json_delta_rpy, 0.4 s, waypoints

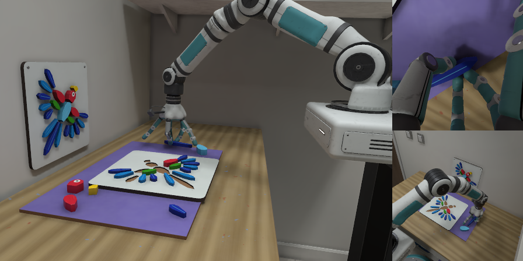R 624 -284 40, 0 0 -100, -12 -99 0, 20, tips 0 -18 147, 106 -35 135, 10 15 147, -11 15 147, -106 -35 134. Base. Camera 335 817 350, 17 -96 -23, -98 -18 5

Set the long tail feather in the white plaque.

{"arm": {"position": {"x": -36.6, "y": 96.1, "z": 23.6}, "rotation": {"roll": -0.1, "pitch": -0.1, "yaw": 39.2}, "grip": 0.03, "thumb": {"thumb_x": 0.0, "thumb_y": 3.8, "thumb_z": -1.4}, "index": {"index_x": 3.2, "index_y": -0.6, "index_z": -2.9}, "middle": {"middle_x": -0.8, "middle_y": -2.6, "middle_z": -1.0}, "ring": {"ring_x": 0.9, "ring_y": -2.8, "ring_z": -1.1}, "little": {"little_x": 0.6, "little_y": 0.2, "little_z": 0.5}}, "base": {"forward": -0.1, "left": 0.2, "turn_left": 0.0}}
